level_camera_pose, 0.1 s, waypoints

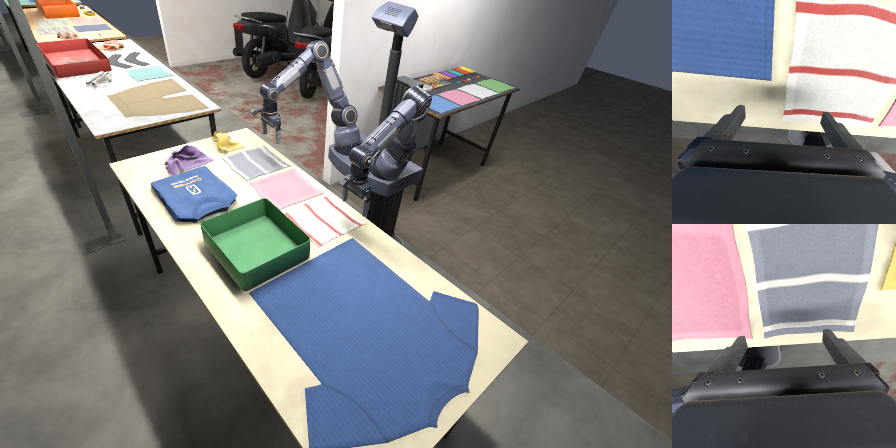R -260 879 1698, 0 100 -1, -65 1 76, 110. L 144 899 1191, 0 100 0, -65 0 76, 110. Base. Camera 1045, 5 64 76, 100 -8 0
R435720675500600499435501576110 L536725548500600500435500576110 B500500500

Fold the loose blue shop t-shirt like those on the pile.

R435720674500600500435500576110 B489590501
